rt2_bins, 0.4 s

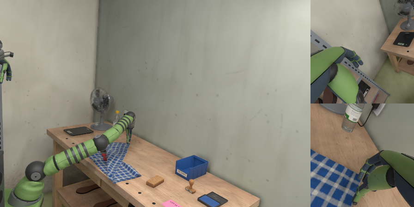R 529 -821 51, -6 1 -100, 97 -25 -6, 39, tips 15 14 146, 23 69 144, 6 69 144. L 361 19 508, 0 0 -100, -100 0 0, 118, tips 15 27 141, 23 -110 144, 6 -110 144. Camera -1447 -578 816, 95 -21 -21, -19 -98 10

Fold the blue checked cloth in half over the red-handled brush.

0 129 129 109 128 128 128 169 128 128 128 128 128 128 128 128 128 128 128 128 128 128 128 0 128 128 128 128 128 128 128 128 128
